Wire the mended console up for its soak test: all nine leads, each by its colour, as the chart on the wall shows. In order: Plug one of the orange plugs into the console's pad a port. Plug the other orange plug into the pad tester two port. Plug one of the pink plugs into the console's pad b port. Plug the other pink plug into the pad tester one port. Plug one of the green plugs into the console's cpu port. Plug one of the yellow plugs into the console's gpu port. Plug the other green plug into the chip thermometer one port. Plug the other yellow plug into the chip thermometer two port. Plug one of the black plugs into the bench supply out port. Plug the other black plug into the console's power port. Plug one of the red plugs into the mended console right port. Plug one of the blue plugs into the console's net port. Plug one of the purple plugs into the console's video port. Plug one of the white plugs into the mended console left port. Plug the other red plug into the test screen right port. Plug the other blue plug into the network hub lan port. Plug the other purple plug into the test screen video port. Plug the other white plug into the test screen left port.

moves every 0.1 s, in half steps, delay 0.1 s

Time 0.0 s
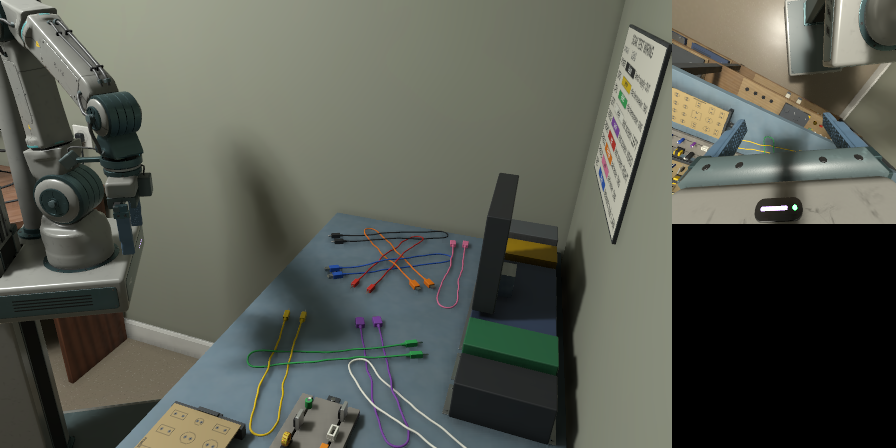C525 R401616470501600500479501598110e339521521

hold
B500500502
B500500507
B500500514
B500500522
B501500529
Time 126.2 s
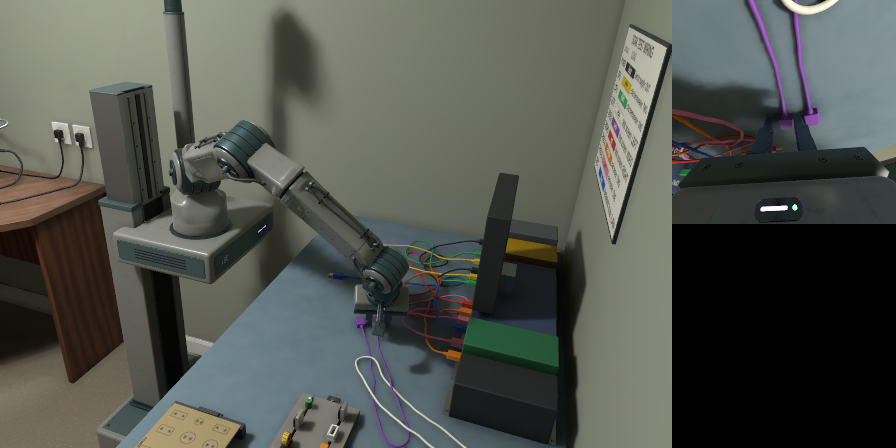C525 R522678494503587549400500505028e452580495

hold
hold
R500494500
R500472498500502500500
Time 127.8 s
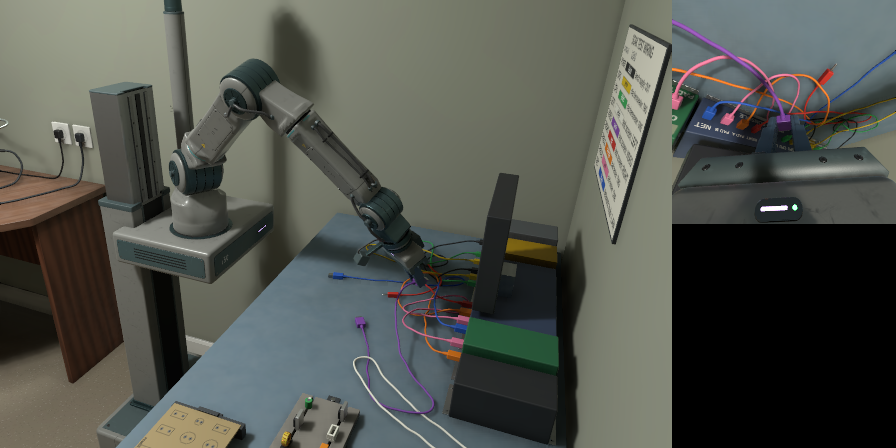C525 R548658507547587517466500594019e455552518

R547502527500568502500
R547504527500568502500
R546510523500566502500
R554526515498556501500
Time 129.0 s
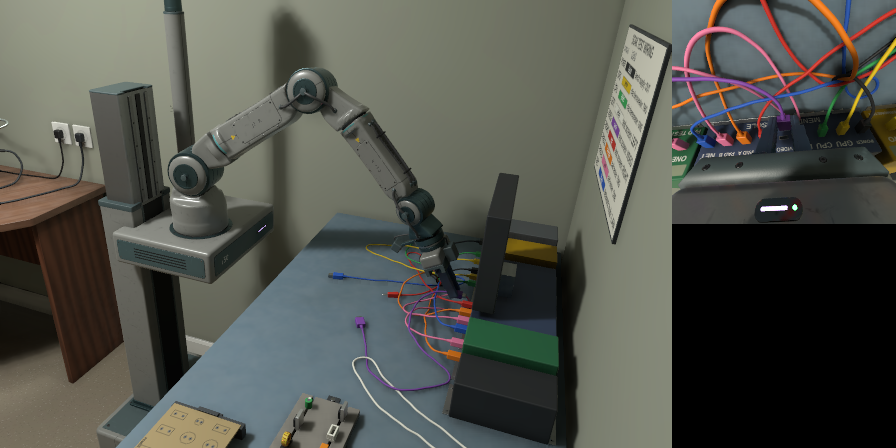C525 R569669512547587482536500593019e483560551

R511498490498502501500
R521496482
R522498485498502501500
R517500490
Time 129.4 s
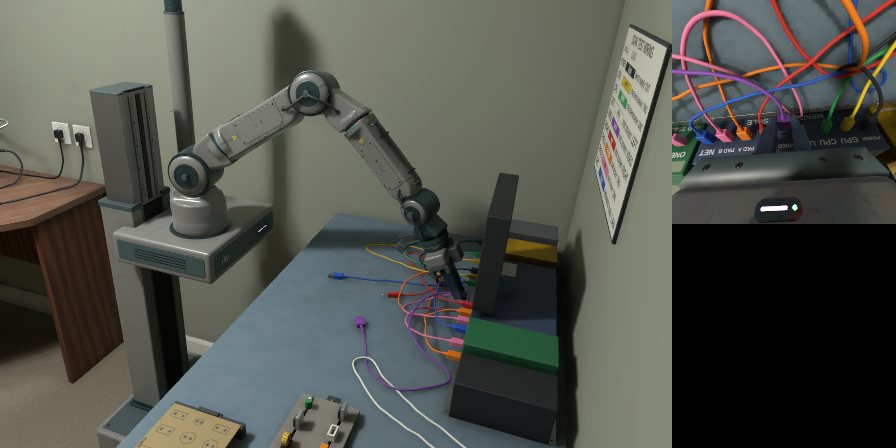C525 R573668509546587480538501593019e485563553

R515498495
R514500495
R514502495
R516502492499500498500
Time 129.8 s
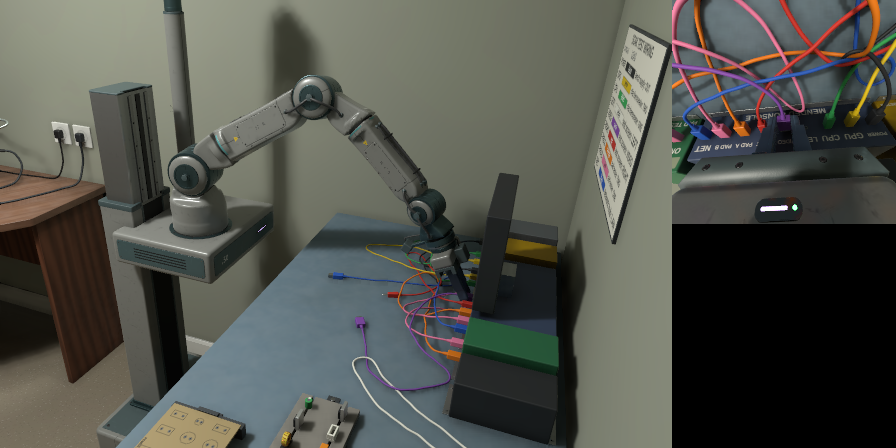C525 R575668509545587480538502593019e486564553

R521502490
R523502491499500496500
R518502492
hold
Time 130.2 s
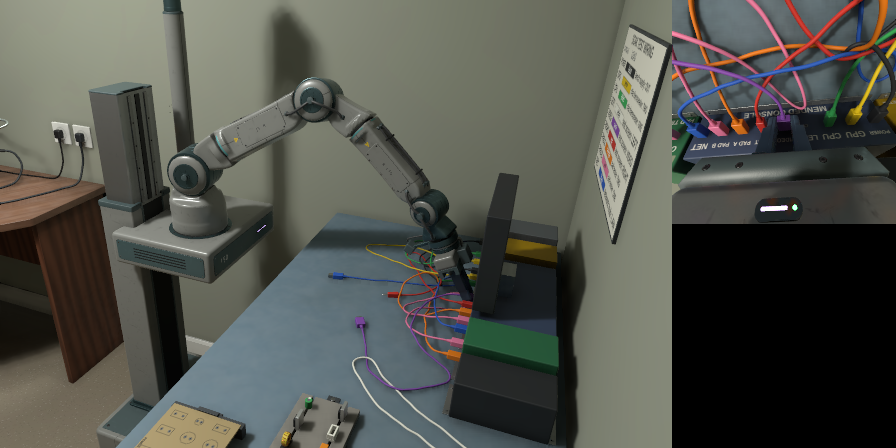C525 R576668508546587480537502593019e487566552

R507502497499500498500
R498502500500500500500
R496502501
hold
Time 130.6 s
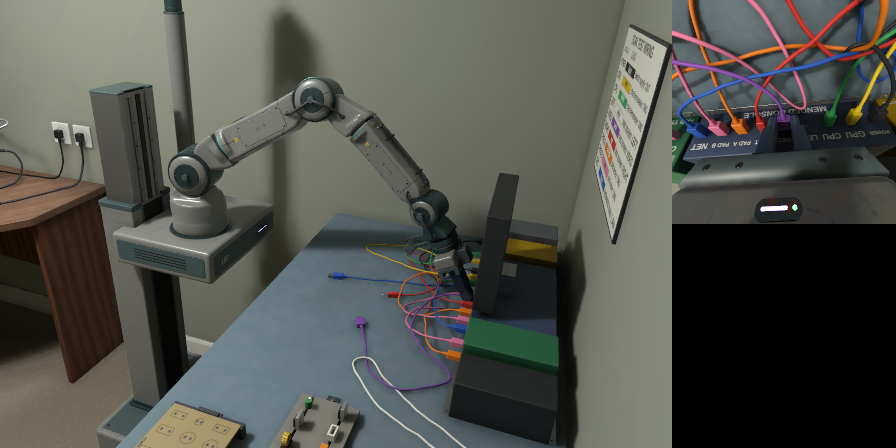C525 R576668508546587480537502593019e486565552

hold
R498500500500502502510
R498500500500502502507
R498500500500500500500
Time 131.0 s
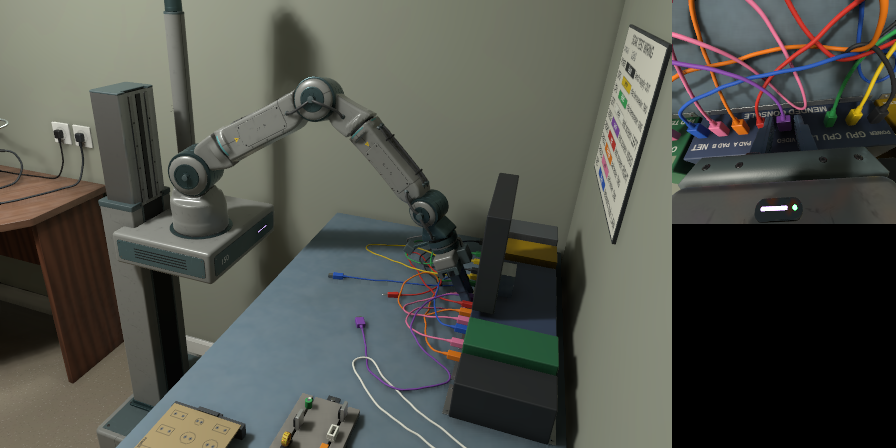C525 R576668508545587480538502593026e487565553

hold
R498496500
R488476506
R473454508500502500500
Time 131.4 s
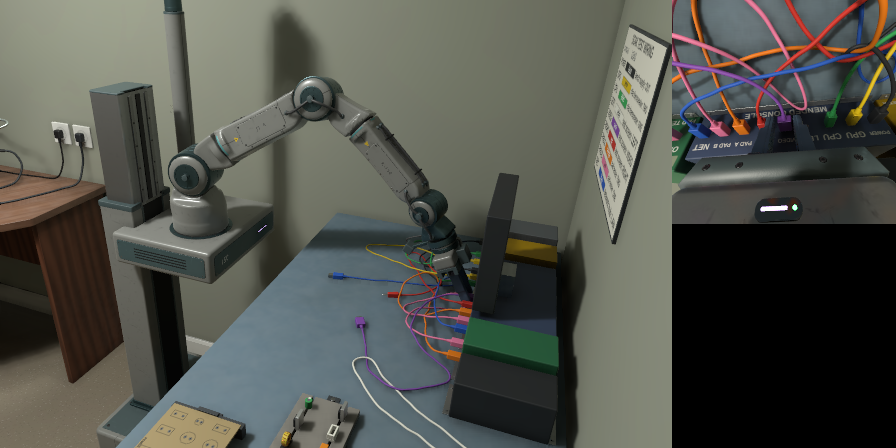C525 R575666509546587480537502593026e485563553

R446440494503516505500
R424444474504532509497
R412466453507546514500
R409488433511558515500
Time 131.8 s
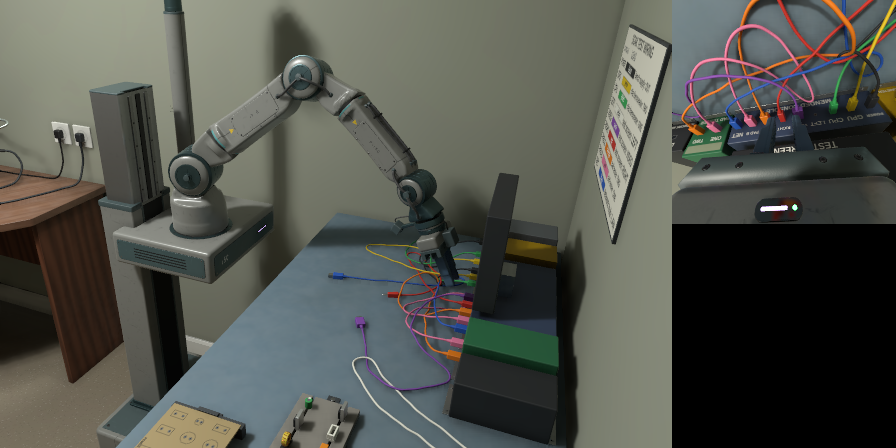C525 R561655504537589474555501583023e479554560

R409504423513564515500
R411506424515564516500
R413504426515564514500
R413502426516564510497
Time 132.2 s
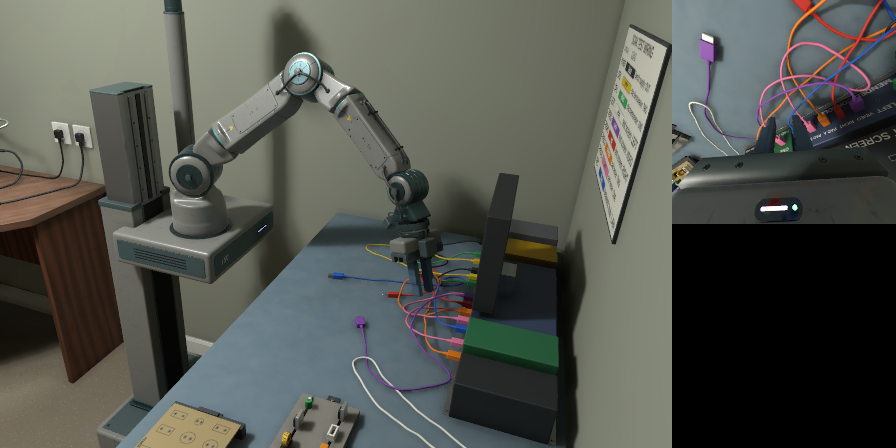C525 R542656488515595472587501549023e481556560

R412504428517564508500
R414504428519564507500e508520459
R418508429518562502500e506522450
R419514432518558500500
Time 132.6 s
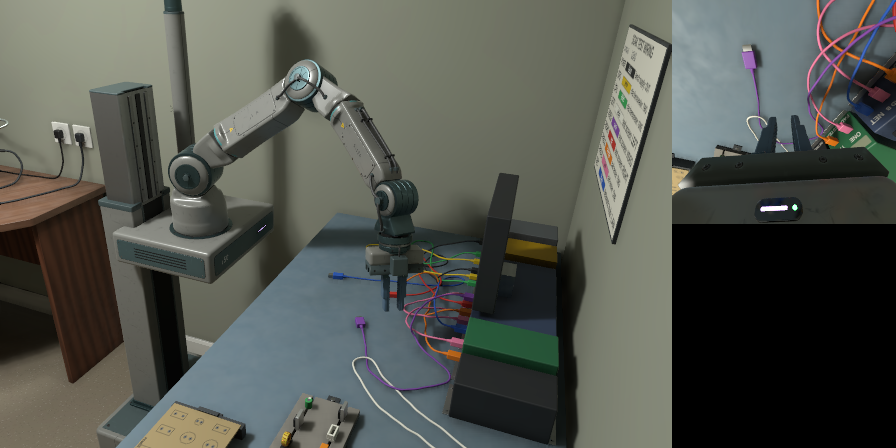C525 R523657473501598481600500505020e482559551

R424528437515548499500
R435542446510536500500
R453550462506522499500
R469544476502510499500
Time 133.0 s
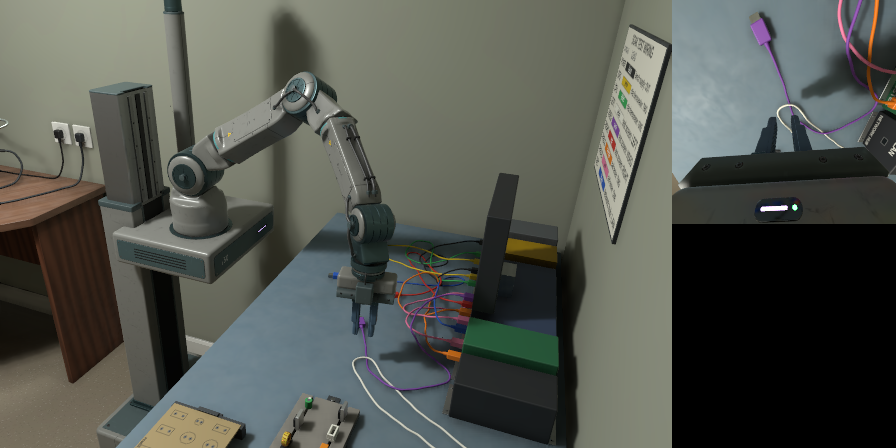C525 R509665462497599490597500477020e481565539

R482526488
R495510497500500500500
hold
hold
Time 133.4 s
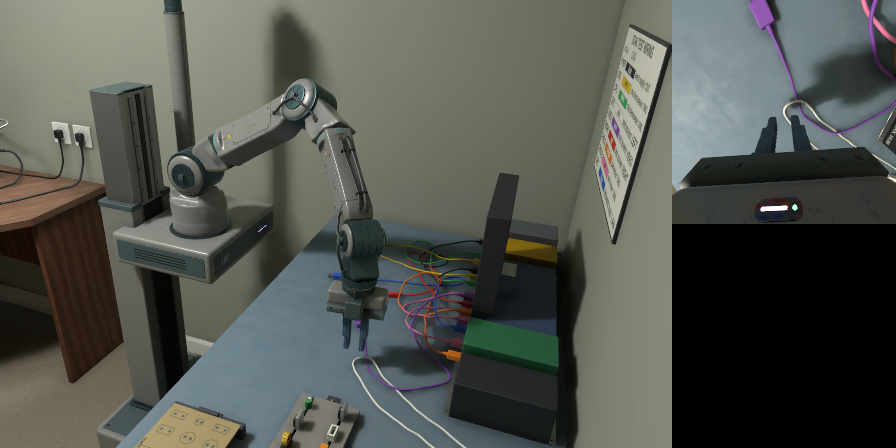C525 R507668460497600491597500475020e481566537

R502520500
R502542500
R502550500
R500540500
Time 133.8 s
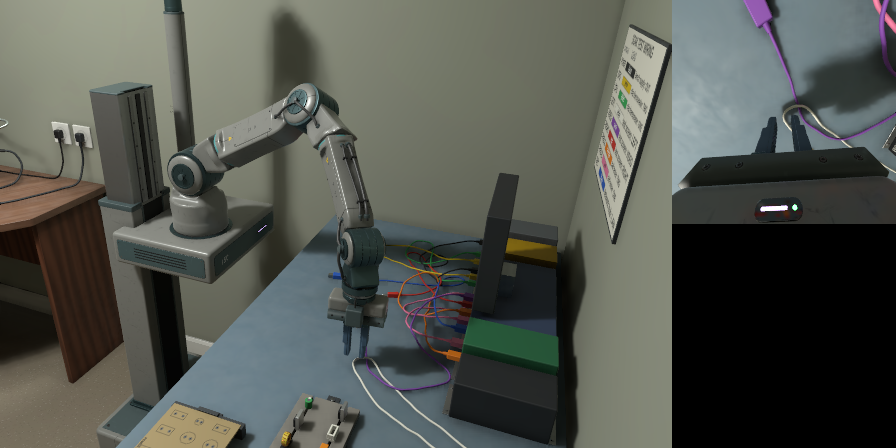C525 R508675460497600491597500475020e483570535

R500522502
R500508500
hold
R500502500500500500480
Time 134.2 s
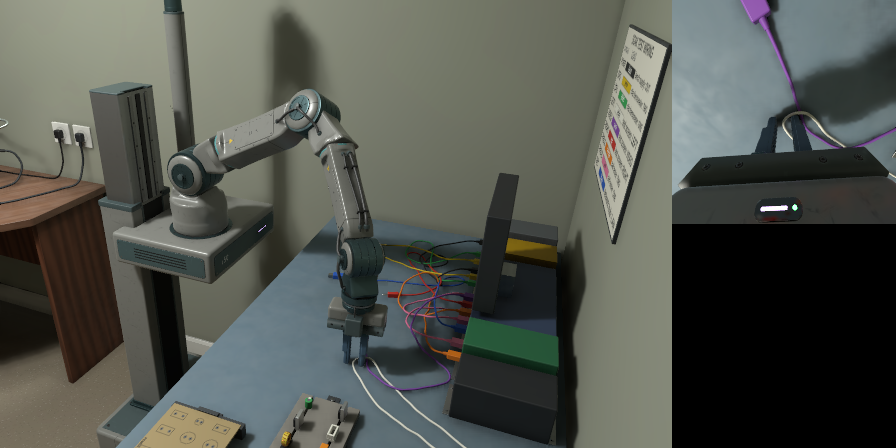C525 R508678461497600491597500476020e484571534

hold
hold
hold
hold
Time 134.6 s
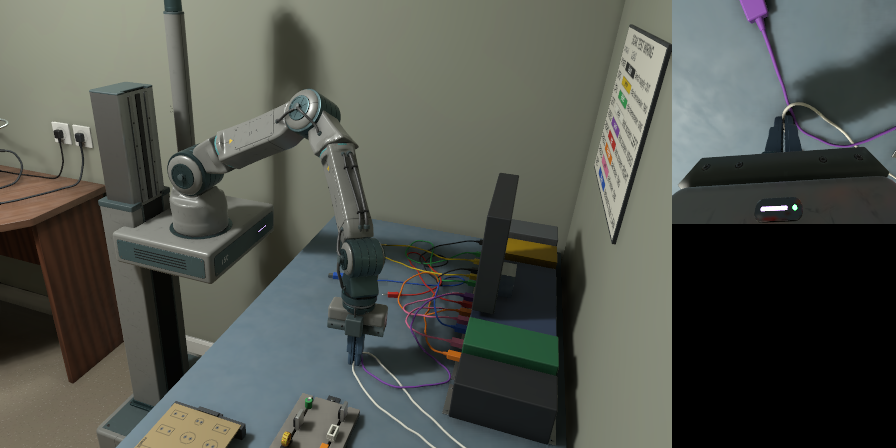C525 R508678461498600490597500476002e484571534

hold
R482496516
R463490534
R449488550
R441494558e483454537
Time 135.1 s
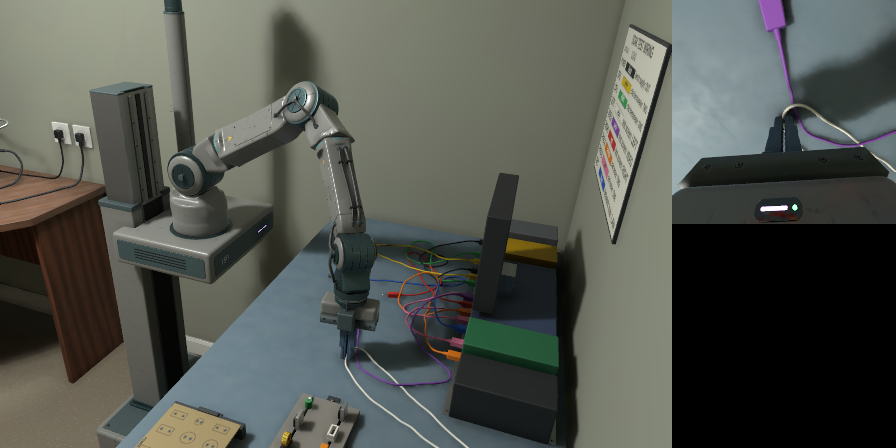C525 R501677467498600490597500476002e481564538

R438500562e482456535
R438498563
R436498561
R437500557
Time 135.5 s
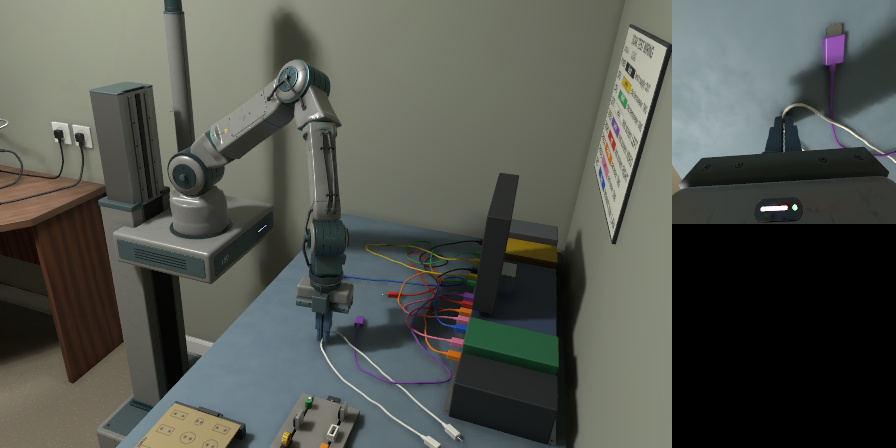C525 R488677480498600490597500476002e476554544

R447506549
R462510538500500502516
R478508522
hold
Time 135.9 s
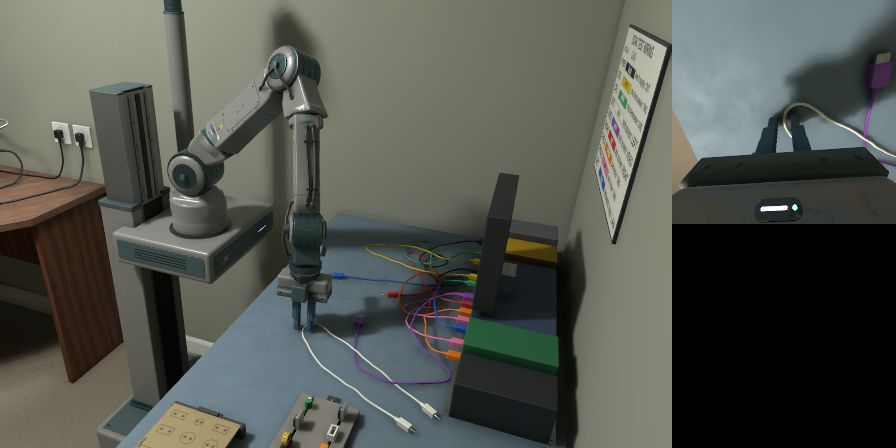C525 R479678488497599490597500476018e472550546

hold
R500496498
R500480500
R500460500500500500503
